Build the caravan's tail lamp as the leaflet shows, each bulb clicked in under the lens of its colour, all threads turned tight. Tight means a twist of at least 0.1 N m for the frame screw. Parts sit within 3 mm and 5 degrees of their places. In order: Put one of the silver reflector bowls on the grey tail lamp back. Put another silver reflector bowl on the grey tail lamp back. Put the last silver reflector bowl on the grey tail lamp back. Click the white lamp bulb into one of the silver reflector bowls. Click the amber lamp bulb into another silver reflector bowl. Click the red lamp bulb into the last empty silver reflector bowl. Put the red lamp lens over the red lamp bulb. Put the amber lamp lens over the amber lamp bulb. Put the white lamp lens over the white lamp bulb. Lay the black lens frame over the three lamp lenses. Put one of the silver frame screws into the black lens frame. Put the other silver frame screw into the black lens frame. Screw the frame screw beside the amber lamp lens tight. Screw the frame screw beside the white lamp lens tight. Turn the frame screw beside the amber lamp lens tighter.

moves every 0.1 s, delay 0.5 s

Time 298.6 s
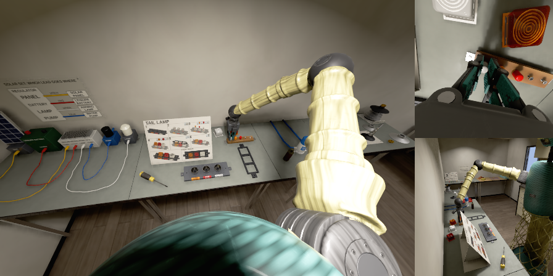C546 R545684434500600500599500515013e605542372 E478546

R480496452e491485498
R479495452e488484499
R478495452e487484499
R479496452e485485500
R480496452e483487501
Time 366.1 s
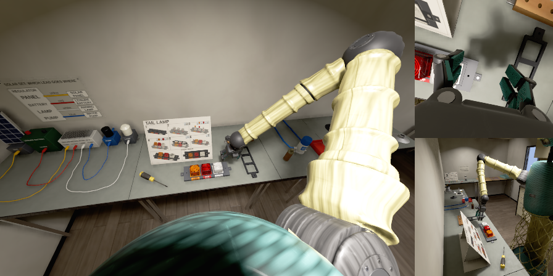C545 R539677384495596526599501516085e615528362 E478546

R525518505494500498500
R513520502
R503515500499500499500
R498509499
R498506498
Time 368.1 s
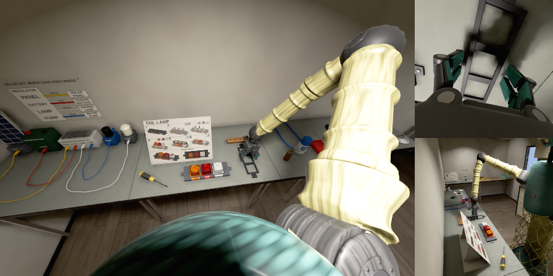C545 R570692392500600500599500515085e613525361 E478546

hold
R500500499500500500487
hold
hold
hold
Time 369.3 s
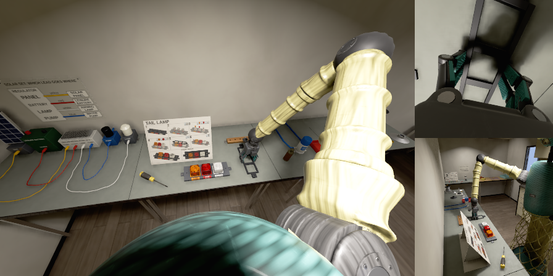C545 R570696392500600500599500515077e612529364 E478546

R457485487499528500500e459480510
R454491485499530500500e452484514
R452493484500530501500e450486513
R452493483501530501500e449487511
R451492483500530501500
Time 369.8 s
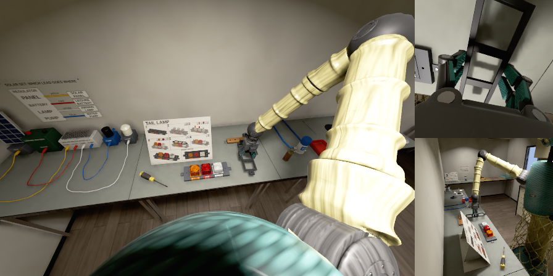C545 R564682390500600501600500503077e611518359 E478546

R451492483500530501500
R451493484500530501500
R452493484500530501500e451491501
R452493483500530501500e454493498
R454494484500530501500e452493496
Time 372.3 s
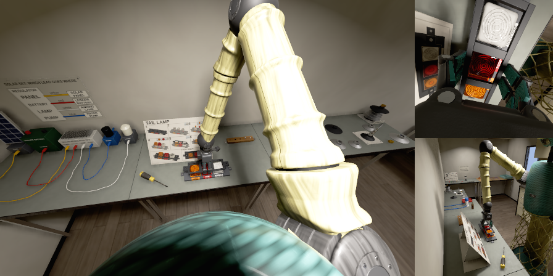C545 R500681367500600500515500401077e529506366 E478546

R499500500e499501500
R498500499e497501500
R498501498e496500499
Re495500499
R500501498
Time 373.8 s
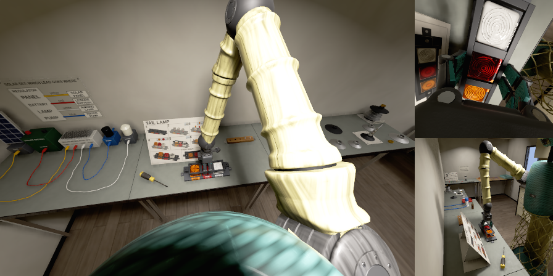C545 R500682367499600499515500401077e527507367 E478546

R500501499
R500499499
hold
R500500501
hold
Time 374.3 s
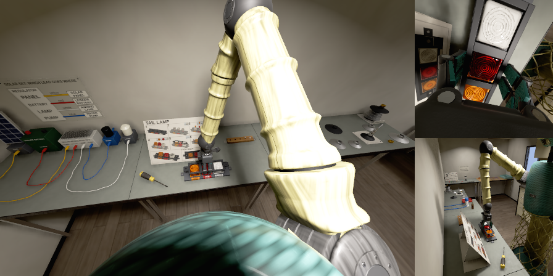C545 R500682368499600500515500401077e526507367 E478546

R499500500
R498500499
hold
R499500498
R500500498
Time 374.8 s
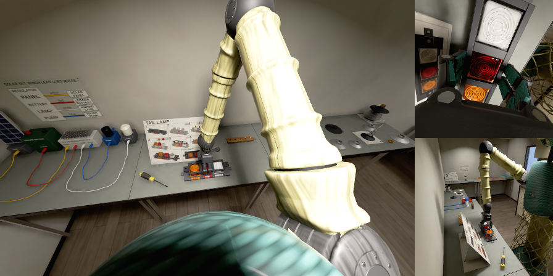C545 R500682368500600500515500401077e527507367 E478546

R501500498
R502499499
R502499500
R501500501
R500502501
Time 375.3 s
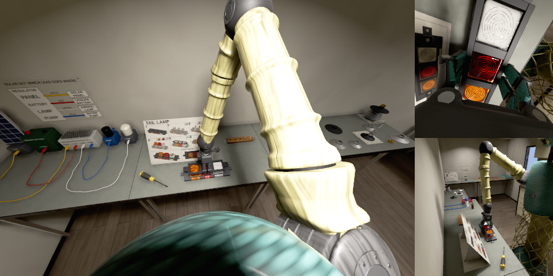C545 R499683367500600500515500401077e526507367 E478546

R498503500e497503502
Re497502501
hold
hold
hold
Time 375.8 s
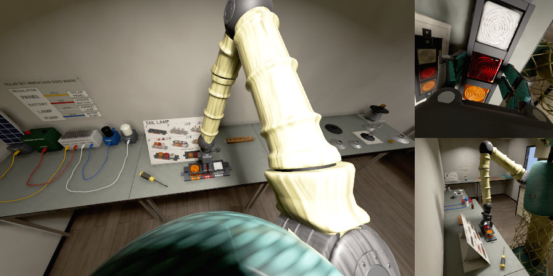C545 R500683368500600500515500401077e526507367 E478546

R500505500e497505502
R499511500e493510504
R499514500e494513506
R499514500e498515507
R500512500e503513507
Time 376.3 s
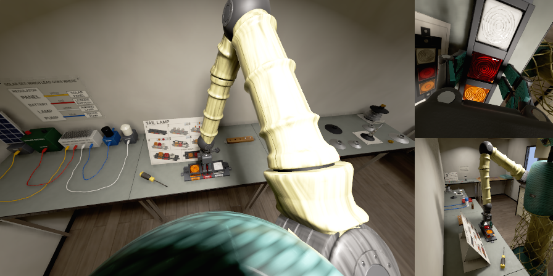C545 R500684368500600500515500401077e525508367 E478546

R500507500e504509505
R500504499e504505504
R500502499e502503502
R500501500e504502502
Re506502502
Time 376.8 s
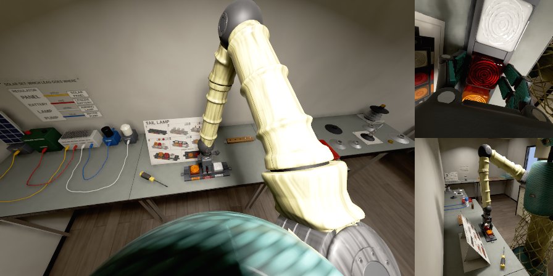C545 R500690367500600500515500401077e523513369 E478546

hold
hold
R499500501501500501510
hold
R500500500500500501500
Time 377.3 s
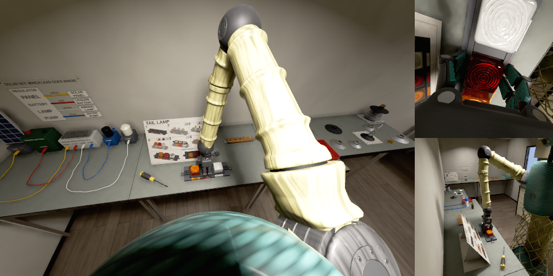C545 R500692367501600500515500401077e524516371 E478546

R500500500
hold
hold
hold
R500483500e498483491
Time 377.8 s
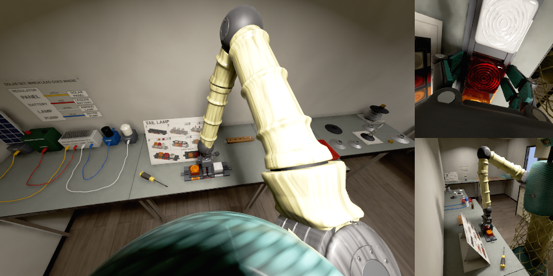C545 R500692367501600500515500401087e525516371 E478546

R501466500e505467483
R504455502e528462484
R509452506500498500460
R519459515499491500460e562474490
R528469524499483500460e561483491
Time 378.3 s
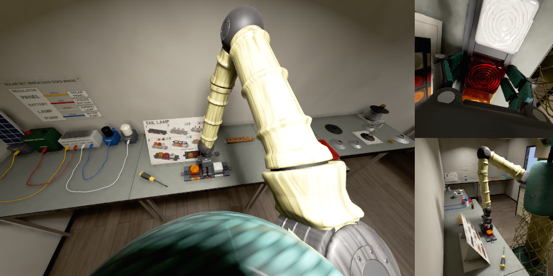C545 R500691367500600500515500401087e525516371 E478546

R534481529500478499460
R537491532500476499476
R540497535500475499500
R542500536500475500500
R540500535500476500500e563523497
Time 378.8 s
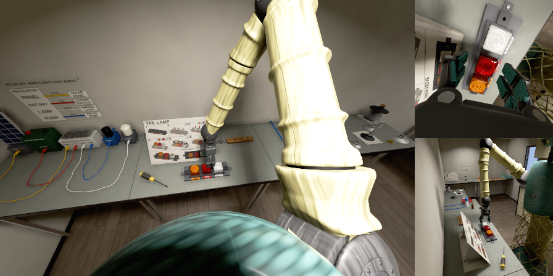C545 R506668373500600500524500403060e543498364 E478546

R539500534500476499500e557524495
R539500533501476499500e549523493
R539500534501476499500e544522492
R539499535500476499500e540522491
R539500534500477499500e536522491
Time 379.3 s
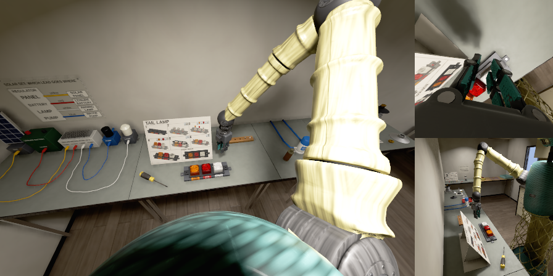C545 R526664391499600500565500424023e581504363 E478546

R540500534501476499500e533523491
R539500534501476500500
R538502534500475500500
R538506534500475499500e523529496
R531517528501480499500e516531501
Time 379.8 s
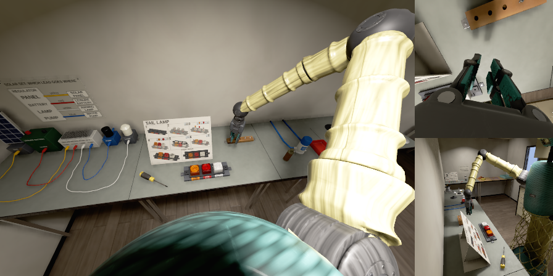C545 R548664411500600499592500461023e610517359 E478546

R524527520501486499500e505528507
R513531511501492500500e496520510
R504530505e492515511
R499522501e493509508
R498513499e495507506
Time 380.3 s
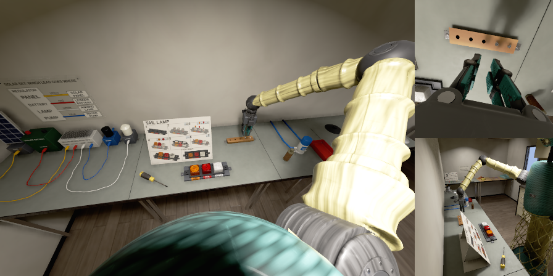C545 R570667430500600499600500505023e626532356 E478546

R498507499e497503503
R499506499e498503502
Re500503501
R500502500
hold
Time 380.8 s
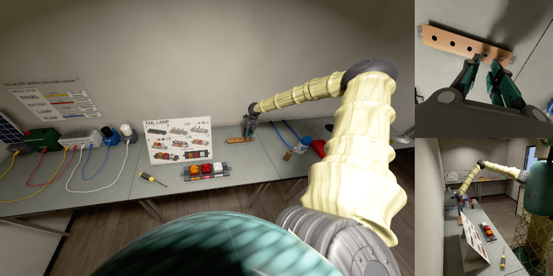C545 R575682435500600500599500515023e625543360 E478546

hold
hold
R499499499
hold
hold
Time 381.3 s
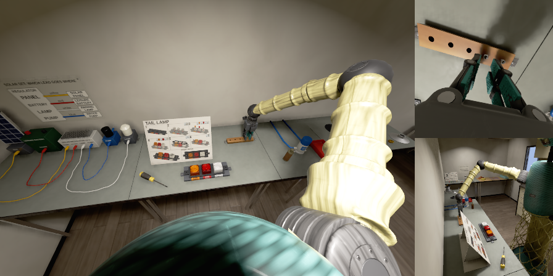C545 R575685435500600500599500515023e624545361 E478546

hold
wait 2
R499499499
hold
hold
R499503500
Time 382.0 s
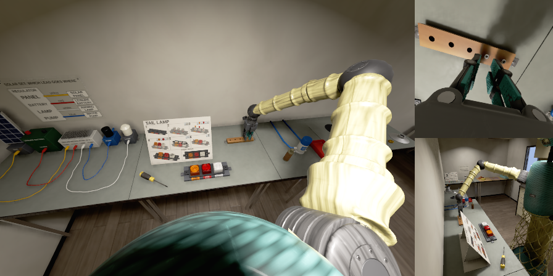C545 R575684435500600500599500515023e624545361 E478546

R499507501
R499509501
R500508500
R500505499
R499503499
R499502499
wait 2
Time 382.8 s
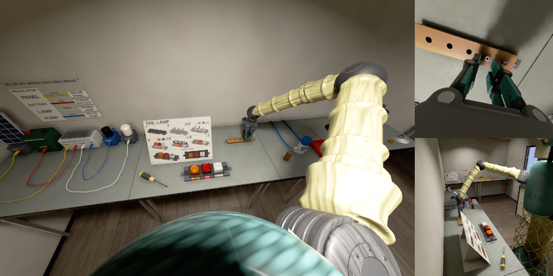C545 R575688435500600500599500515023e623546362 E478546

R500499500500500499483
hold
R499499500500500500500
hold
hold
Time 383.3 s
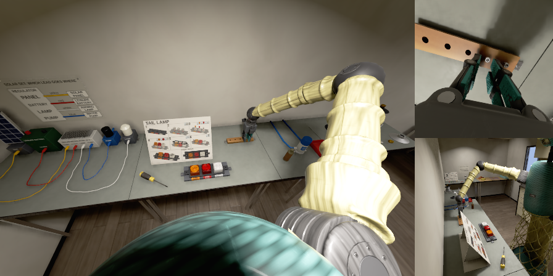C545 R575689435500600500599500515023e623547363 E478546

hold
R498484497
R495471493
R486471480e510481487
R477480466e507482489
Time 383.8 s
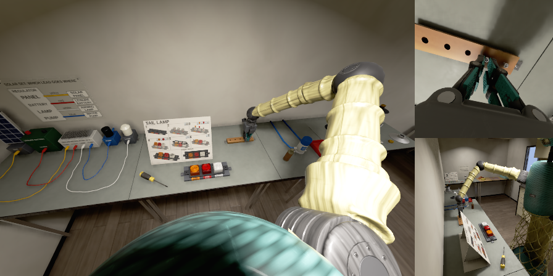C545 R575689435500600500599500515009e622547364 E478546

R473488460e503483492
R472492459e497483496
R471495457e494483498
R471494457e493484499
R471494457e491485500
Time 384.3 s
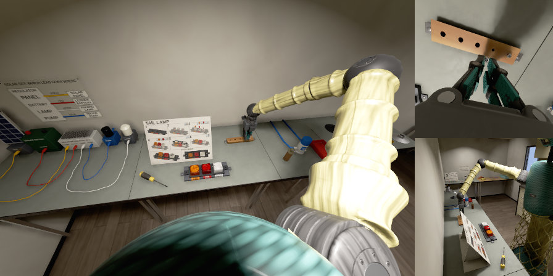C545 R571679429500600501599500515009e625541360 E478546

R471494457e490486501
R471495457e488487503
R471494458e485487504
R471495458e484488505
R472496458e484490506
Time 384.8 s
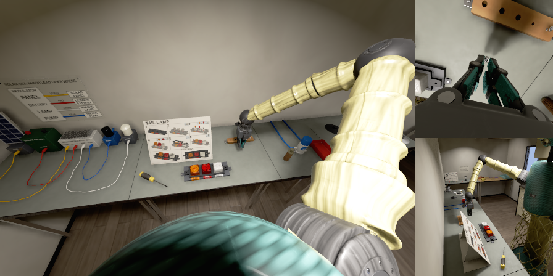C545 R556675405500600501599500515009e624531357 E478546

R472499459e482495509
R475505462
R483515475
R491523488
R498521496e496517510
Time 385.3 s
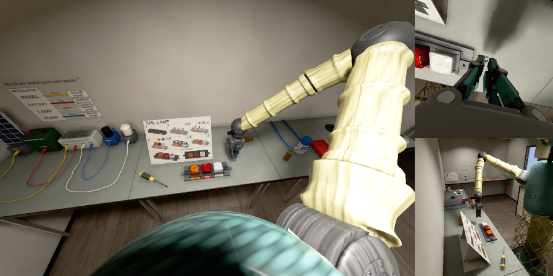C545 R540672382501600500599499515009e616523359 E478546

R500514500e500513506
R500508500e499507504
R500505499
R499503500
hold
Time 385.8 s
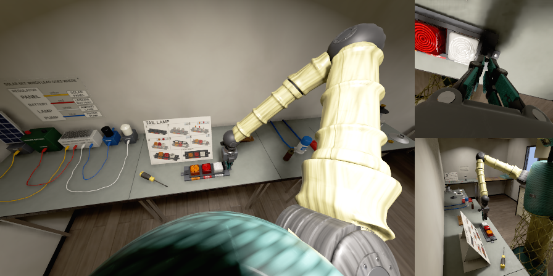C545 R532679367501600500599499515009e605525366 E478546

hold
R500500500
hold
hold
R499502500
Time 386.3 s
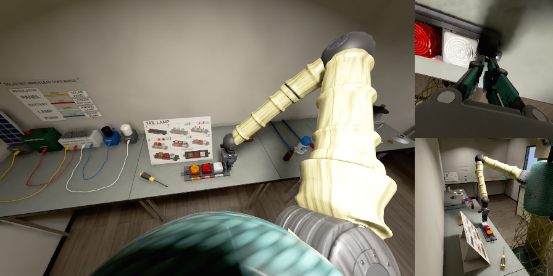C545 R531683368500600500599500515009e604529368 E478546

R499505500
R500507500
R500507499
hold
hold
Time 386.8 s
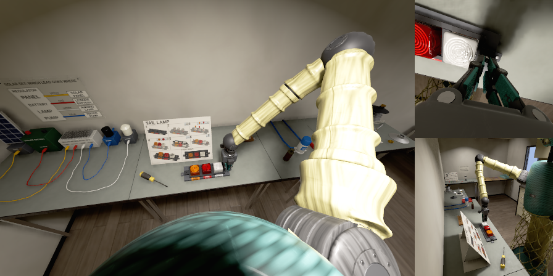C545 R531683368500600500599500515009e604529368 E478546

hold
R500502500
R500504500
R499505500
R499504499
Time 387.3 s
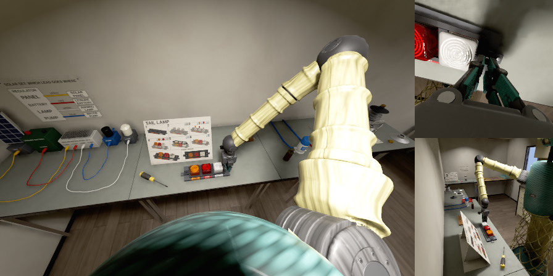C545 R531686368500600500599500515009e602532370 E478546

R499502499
R499501499
hold
hold
R499501499500500500510
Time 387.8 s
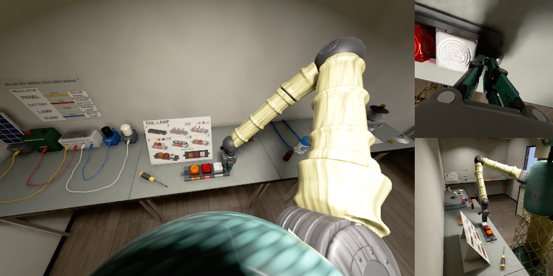C545 R531688368500600500599500515010e602533370 E478546

R499501499500500500506
hold
hold
hold
hold
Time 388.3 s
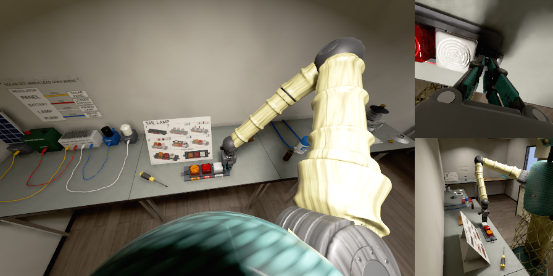C545 R531688368500600500599499515010e602533371 E478546

hold
hold
R500500500
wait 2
R500483500e508488492
R503467504500500500508e515476483
R513467516e521475479
R523476529e525482479
R530488538e525493483
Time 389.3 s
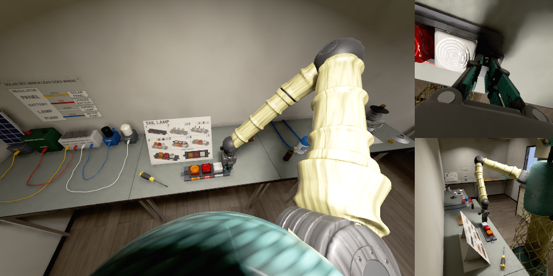C545 R532689368500600500599500515016e602533371 E478546

R534496543e524501486
R534500543e522506489
R534499542e521509490
R533498541e519511491
R533499543e517512493
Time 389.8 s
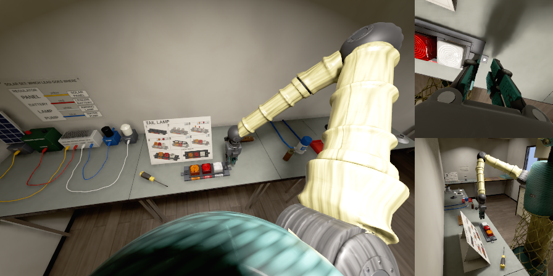C545 R539675377500600500599500515024e611524363 E478546

R534499543e514513495
R534499543e512513496
R533499543e510515498
R533499542
R533499542
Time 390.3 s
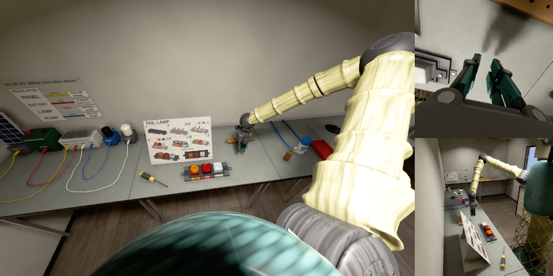C545 R557675401500600500599500515024e624528356 E478546

R531502538
R522510529
R513519517
R505518507e496513507
R500512501
